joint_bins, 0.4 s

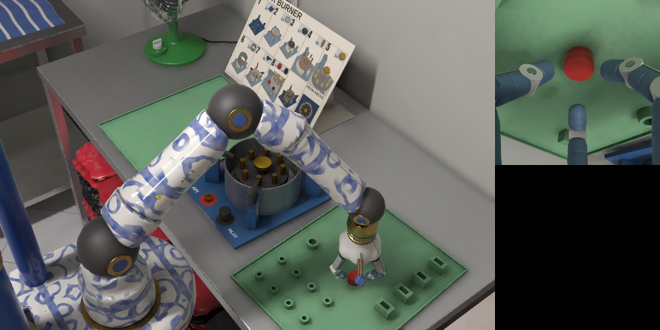R joints 3 45 -29 97 43 44 -164, 545 -178 52, 15 9 -99, -32 95 4, 45, tips 0 -31 146, 27 15 147, -26 15 146. Torso joints 583. Base. Camera -149 -734 1175, 42 59 -69, 82 -58 0

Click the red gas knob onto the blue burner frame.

145 134 152 128 117 112 133 61 128 134 128 124 126 128 132 126 128 129 128 128 128
